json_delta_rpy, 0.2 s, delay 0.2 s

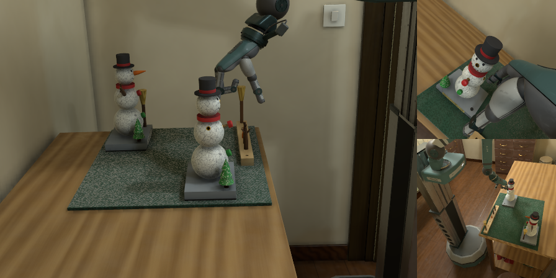R 422 209 191, -11 20 -97, 98 16 -8, 64, tips 15 -8 124, 15 99 126, 7 44 75. Base. Camera 467 1360 517, 2 -94 -34, -100 -1 -3

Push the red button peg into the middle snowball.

{"arm": {"position": {"x": 18.8, "y": 6.2, "z": -2.7}, "rotation": {"roll": 5.7, "pitch": 4.1, "yaw": -11.1}}}
